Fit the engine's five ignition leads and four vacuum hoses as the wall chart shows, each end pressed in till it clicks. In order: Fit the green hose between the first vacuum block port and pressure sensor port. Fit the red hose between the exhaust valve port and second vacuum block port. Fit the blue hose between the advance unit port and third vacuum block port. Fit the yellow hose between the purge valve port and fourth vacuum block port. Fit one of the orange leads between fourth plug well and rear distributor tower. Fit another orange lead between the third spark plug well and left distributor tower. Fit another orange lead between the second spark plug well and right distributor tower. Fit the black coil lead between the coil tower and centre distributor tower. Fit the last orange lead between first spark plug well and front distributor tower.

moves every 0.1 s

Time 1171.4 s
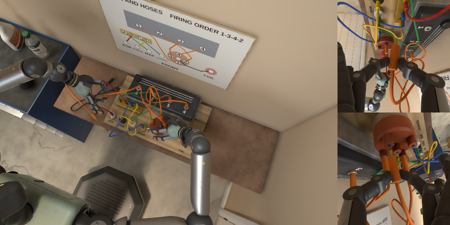C573 R495783321446572545426486434006t500490641i523577645m500513646r477578645e525738215 L426759348563577486534489593007t500513643i523413642m500488646r477422645e311723340

R497505500
R498505499
hold
hold
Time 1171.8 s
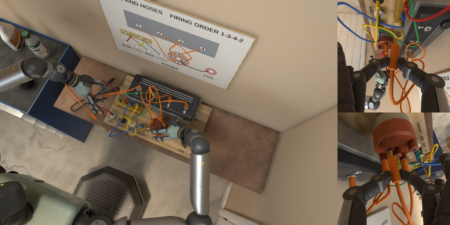C573 R495786321446572545427486434006t500490641i523577645m500513646r477578645e524739214 L426759348563577486534489593007t500513643i523413642m500488646r477422645e311723340

hold
hold
hold
R499499500
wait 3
R499500499
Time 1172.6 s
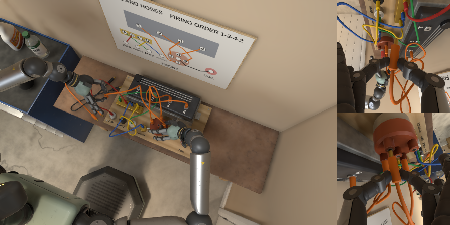C573 R495785321446572545427486434006t500490641i523577645m500513646r477578645e524739215 L426759348563577486534489593007t500513643i523413642m500488646r477422645e311723340

R499501499
hold
hold
R499499499
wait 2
R498500499
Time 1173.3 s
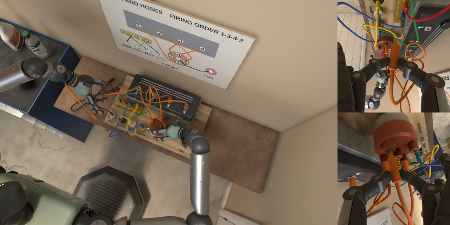C573 R495786321446572545427486434006t500490641i523577645m500513646r477578645e524739214 L426759348563577486534489593007t500513643i523413642m500488646r477422645e311723340

R499502499
R499503499
R499503499
hold
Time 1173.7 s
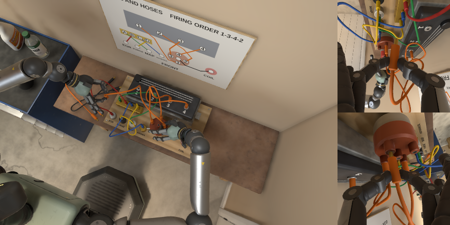C573 R495787321446571545427486434006t500490641i523577645m500513646r477578645e524739214 L426759348563577486534489593007t500513643i523413642m500488646r477422645e311723340

hold
R500503498
R501505497
R501510497
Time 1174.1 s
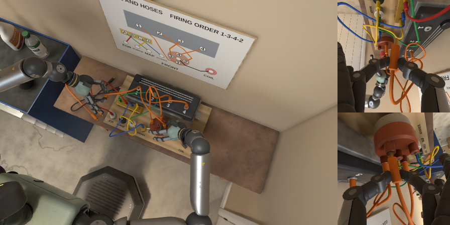C573 R495787320446571545427487433006t500490641i523577645m500513646r477578645e524739214 L426759348563577486534489593007t500513643i523413642m500488646r477422645e311723340

R501514498
R501516498 Lt500465478m500553444
R501518497
hold
